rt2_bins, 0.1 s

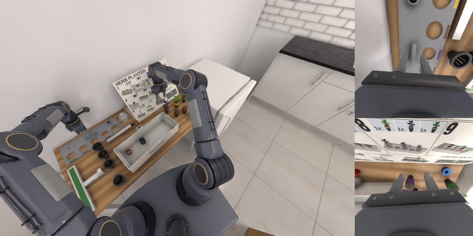R 638 -254 99, -6 -2 -100, 37 -93 0, 54. L 640 268 55, 0 0 -100, -97 -26 0, 34. Base. Camera 38 -37 709, 51 -30 -81, -50 -86 0

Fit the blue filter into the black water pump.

0 131 109 125 128 129 124 130 128 128 128 128 128 128 177 128 128 128
